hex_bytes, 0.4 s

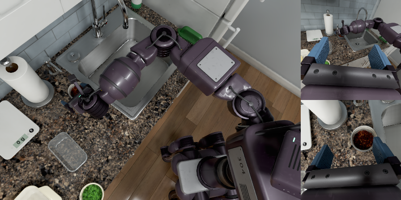R -206 771 305, -61 64 47, 61 0 79, 94. L 89 464 -145, -42 7 90, 91 -1 42, 94. Camera 1802, 13 92 36, 99 -14 0

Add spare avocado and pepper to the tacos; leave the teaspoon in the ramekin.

7E37F98B87A680B8486CF800800801800800800000
